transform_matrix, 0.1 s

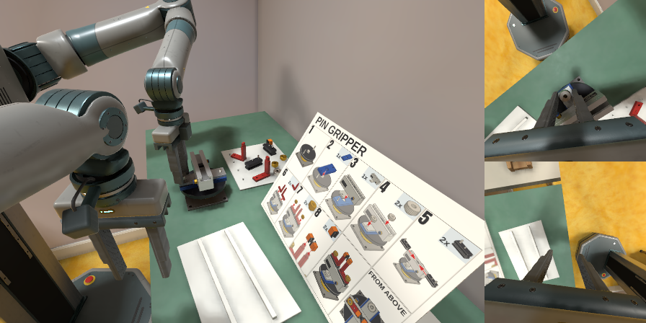R 486 -218 148, 0 1 -100, -100 -5 0, 64. L 465 121 89, 0 0 -100, 16 99 0, 34. Base. Camera 666 -472 519, -4 84 -55, 100 2 -3
right matrix: 0.054 -0.999 -0.001 0.486 -0.999 -0.054 0.006 -0.218 -0.006 0.000 -1.000 0.148; gripper: 0.064
left matrix: -0.988 0.157 -0.003 0.465 0.157 0.988 0.000 0.121 0.003 0.000 -1.000 0.089; gripper: 0.034
base: 0.000 0.000 0.000

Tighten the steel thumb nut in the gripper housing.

left matrix: -0.866 -0.499 -0.004 0.465 -0.499 0.867 -0.001 0.121 0.004 0.001 -1.000 0.088
